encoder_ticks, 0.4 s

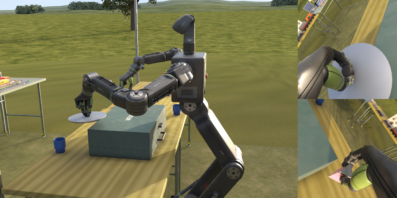R joints 101 71 -104 115 85 -49 11, 468 -254 224, 0 0 -100, 82 57 0, 22, tips 15 27 124, 25 64 126, 6 65 125, -11 43 56, -22 42 51. L joints 59 61 -49 99 83 -67 -10, 516 278 220, 1 0 -100, -76 66 -1, 16, tips 14 -33 123, 23 -64 125, 7 -64 124, -10 -43 56, -22 -42 51. Torso joints 445. Base. Camera -135 1668 668, 22 -94 -24, -97 -22 -2
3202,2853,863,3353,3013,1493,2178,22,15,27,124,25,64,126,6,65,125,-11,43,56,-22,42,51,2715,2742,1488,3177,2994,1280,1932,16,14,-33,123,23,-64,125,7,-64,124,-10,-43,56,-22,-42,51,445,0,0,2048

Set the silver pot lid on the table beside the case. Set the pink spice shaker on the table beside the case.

3107,2975,819,3458,2862,1576,2241,7,17,45,119,23,54,123,6,56,122,-11,43,55,-21,42,51,2612,2907,1553,3163,3233,1273,1602,1,16,-47,119,22,-54,122,6,-56,122,-11,-42,56,-21,-41,51,445,0,0,2048
